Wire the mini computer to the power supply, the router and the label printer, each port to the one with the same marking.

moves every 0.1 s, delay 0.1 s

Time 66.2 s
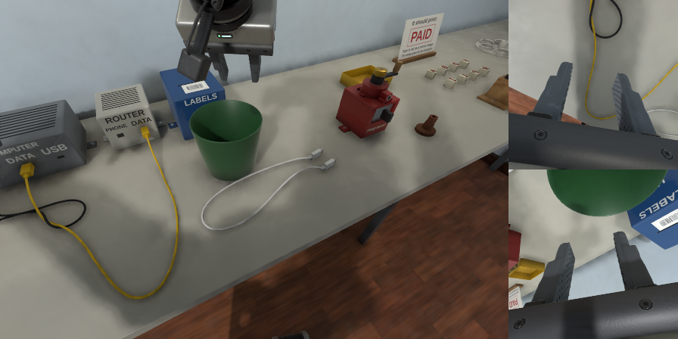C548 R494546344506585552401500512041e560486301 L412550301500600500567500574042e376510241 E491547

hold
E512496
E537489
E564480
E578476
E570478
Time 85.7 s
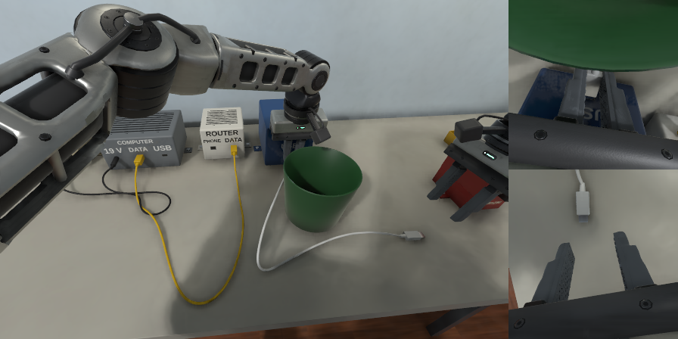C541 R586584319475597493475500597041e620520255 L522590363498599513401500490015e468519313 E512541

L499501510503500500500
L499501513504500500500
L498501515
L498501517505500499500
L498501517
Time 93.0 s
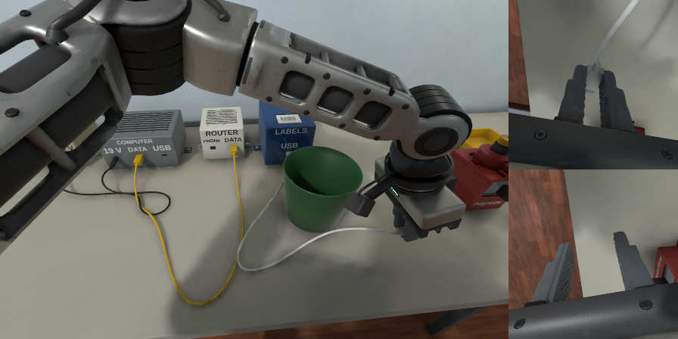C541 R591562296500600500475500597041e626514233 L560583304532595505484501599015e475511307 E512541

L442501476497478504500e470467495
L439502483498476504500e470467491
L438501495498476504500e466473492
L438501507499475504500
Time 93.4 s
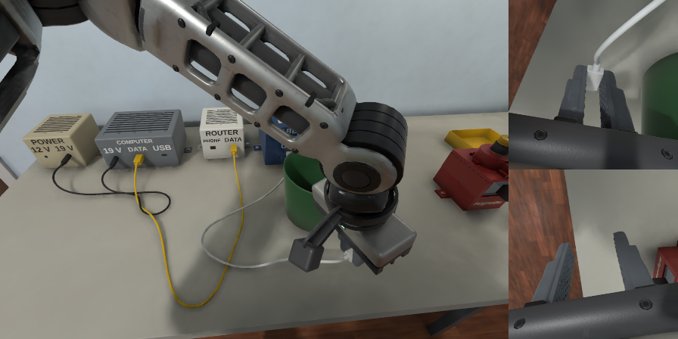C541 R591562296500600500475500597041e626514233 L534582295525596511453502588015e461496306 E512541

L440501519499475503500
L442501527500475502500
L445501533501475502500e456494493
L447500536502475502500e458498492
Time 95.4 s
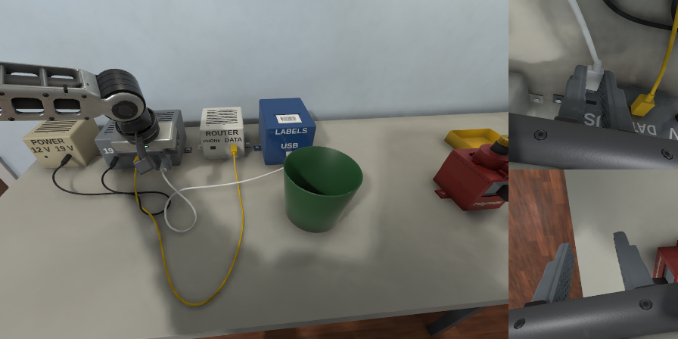C541 R591562296500600500475500597041e626514233 L446590355497594534400500490015e394519293 E512541

hold
L498499502
L496500505
L494500508
L495500509
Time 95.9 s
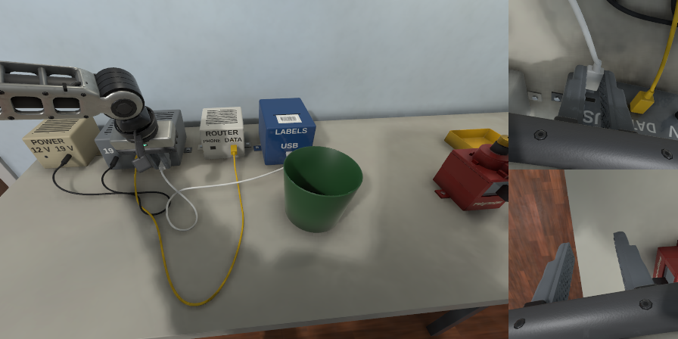C541 R591562296500600500475500597041e626514233 L445590356497594534401500490015e394519293 E512541

L497500509
L498500509
L499500510
L499501509
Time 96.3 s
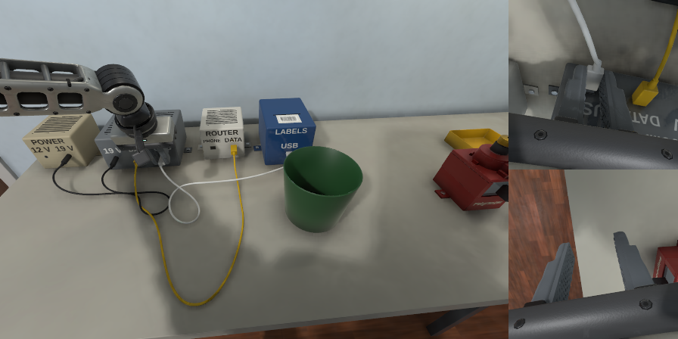C541 R591562296500600500475500597041e626514233 L444589360497594534400500490015e394519294 E512541

L499501508
hold
L499501506
hold
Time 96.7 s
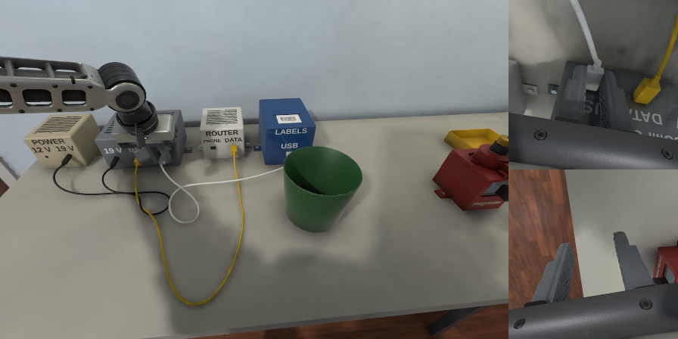C541 R591562296500600500475500597041e626514234 L444589361497594533400500490015e395519295 E512541

L499501506
L499501508502500500500
L499501510503500501500
L499501511503500501500
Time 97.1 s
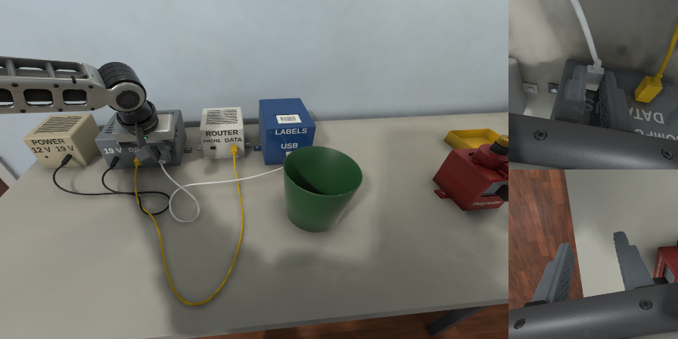C541 R591562296500600500475500597041e626514234 L444589362497594533400500490015e396519295 E512541

L499500512504500500500
L499500513
L499500512
L499500507502500500500
L499500502501500500500
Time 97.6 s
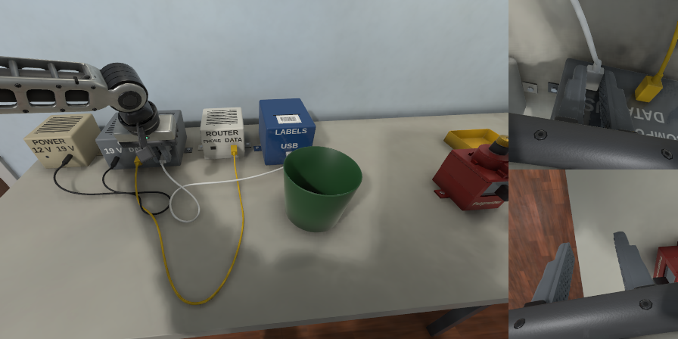C541 R591562296500600500475500597041e626514234 L444589363496594534401500490015e396519296 E512541

L500500501
hold
hold
L500500500
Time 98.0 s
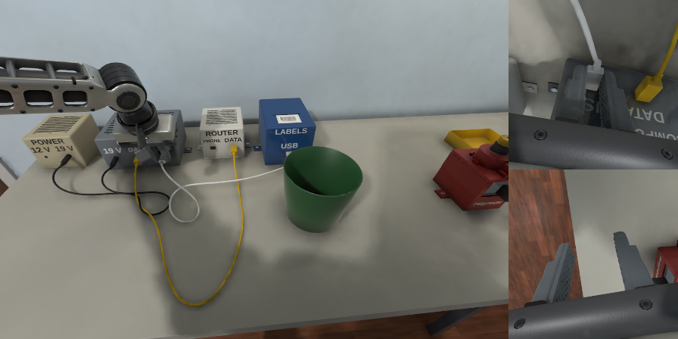C541 R591562296500600500475500597041e626514233 L444589362496594534401500490015e396519295 E512541

L500500499
L500500498
hold
hold
L500500500499500500513e502496501
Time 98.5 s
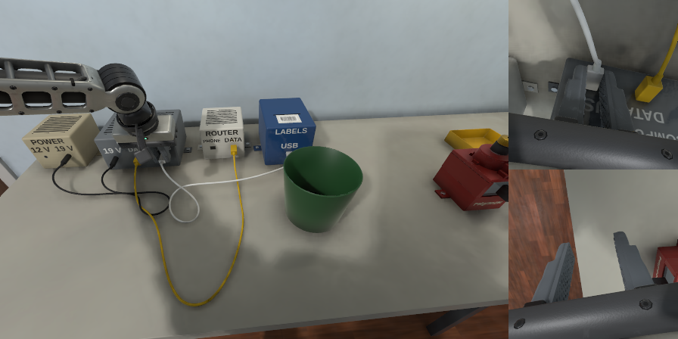C541 R591562296500600500475500597041e626514233 L444589362496594535401500490015e395519294 E512541

L500500501
L500499501
L500498500
L500493497
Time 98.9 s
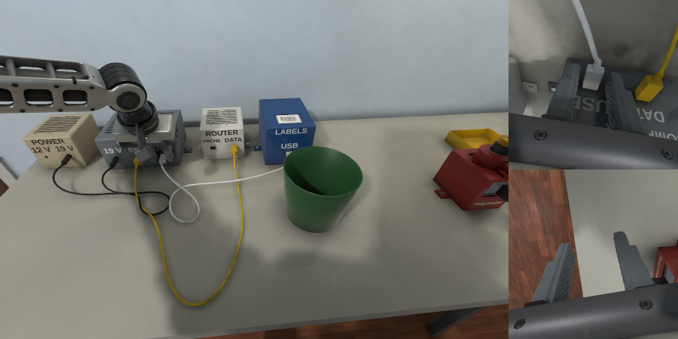C541 R591562296500600500475500597041e626514233 L444589362496594534401500490028e396518295 E512541

L499488494500500500504
L495480486
L490473477500500500509
L483470468
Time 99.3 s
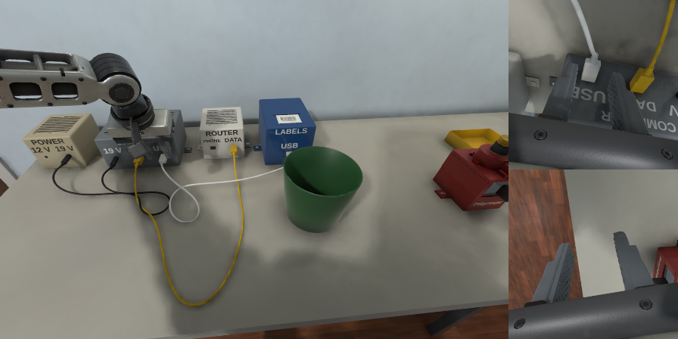C541 R591562296500600500475500597041e626514233 L443584359496594534400500490032e393517292 E512541

L477470461500500500508
L474471458
L473473458499500500508
L476477462
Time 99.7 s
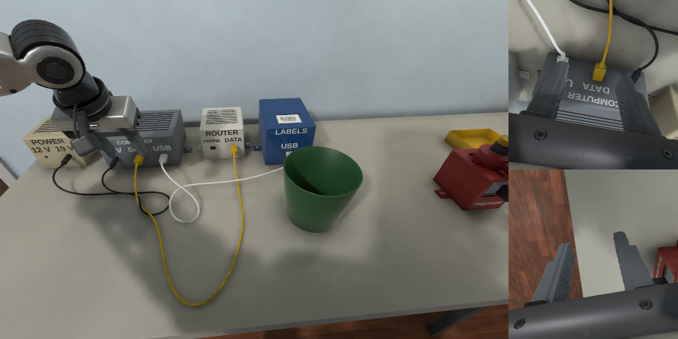C541 R591562296500600500475500597041e626514233 L434571343497594535400500490049e381521276 E512541

L479481468499500500503
L485487478
L491493486
L496497493
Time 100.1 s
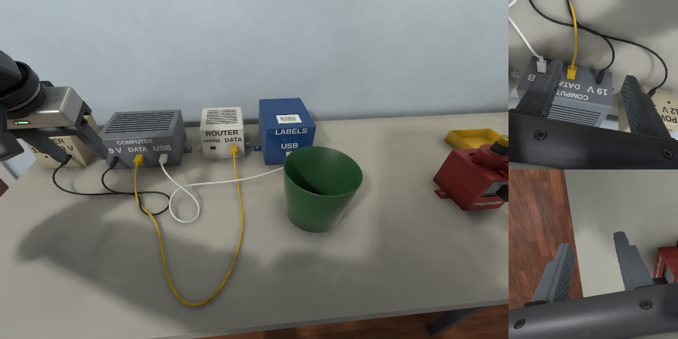C541 R591562296500600500475500597041e626514233 L425562329497594535400501490060e375529263 E512541

hold
hold
hold
hold
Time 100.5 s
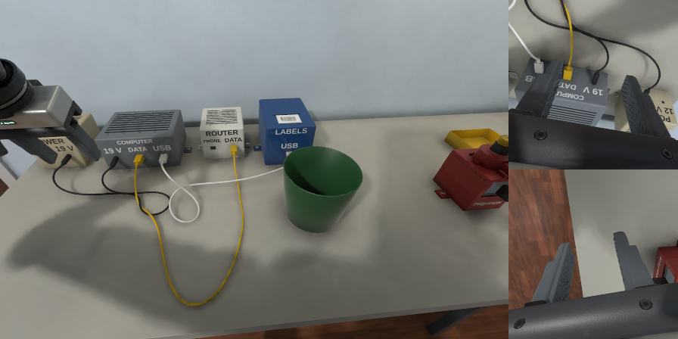C541 R591562296500600500475500597041e626514233 L424561327497594534400500490060e375530262 E512541

hold
hold
hold
hold
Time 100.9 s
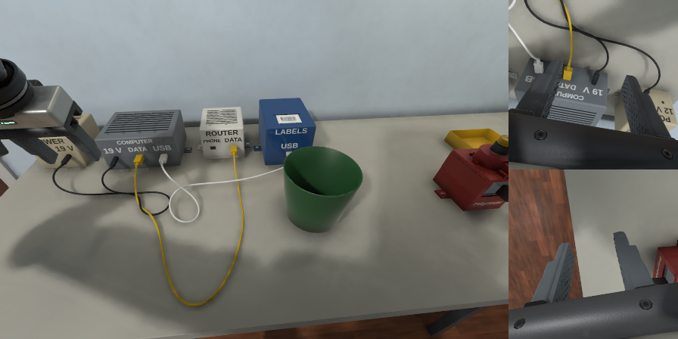C541 R591562296500600500475500597041e626514233 L424561327497594534400500490060e375530262 E512541

hold
hold
hold
hold
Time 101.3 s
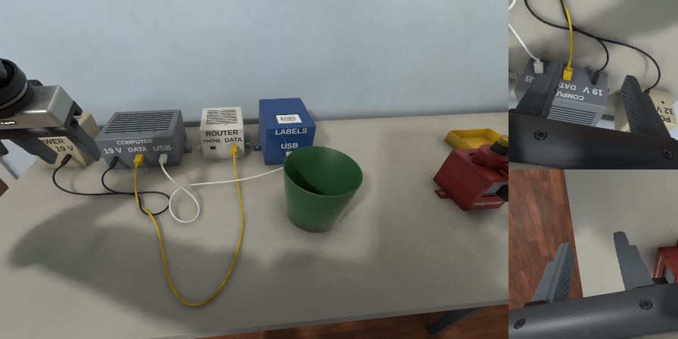C541 R591562296500600500475500597041e626514233 L424561327497594534400500490060e375530262 E512541

done
